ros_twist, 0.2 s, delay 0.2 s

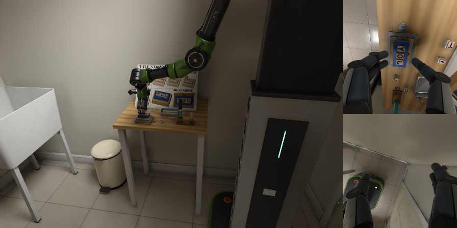R 547 -221 164, 34 0 -94, 47 -87 17, 126, tips 0 -75 146, 12 74 147, -12 74 147. L 179 677 74, -4 2 -100, 100 9 -4, 50, tips 0 34 145, 12 -33 146, -12 -33 147. Base. Camera -856 204 652, 84 25 -48, 26 -96 -3

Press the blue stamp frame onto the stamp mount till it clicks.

right_twist: {linear: {x: -0.001, y: -0.003, z: 0.000}, angular: {x: 0.00, y: 0.00, z: 0.00}}
right_gripper: {position: 0.126}
right_thumb: {thumb_x: 0.000, thumb_y: 0.000, thumb_z: 0.000}
right_index: {index_x: 0.000, index_y: 0.000, index_z: 0.000}
right_middle: {middle_x: 0.000, middle_y: 0.000, middle_z: 0.000}
left_twist: {linear: {x: -0.037, y: -0.156, z: 0.100}, angular: {x: 0.57, y: -0.21, z: 0.00}}
left_gripper: {position: 0.080}
left_thumb: {thumb_x: 0.000, thumb_y: 0.007, thumb_z: 0.000}
left_index: {index_x: 0.000, index_y: -0.007, index_z: 0.000}
left_middle: {middle_x: 0.000, middle_y: -0.007, middle_z: 0.000}
cmd_vel: {linear: {x: 0.000, y: 0.000}, angular: {z: 0.00}}
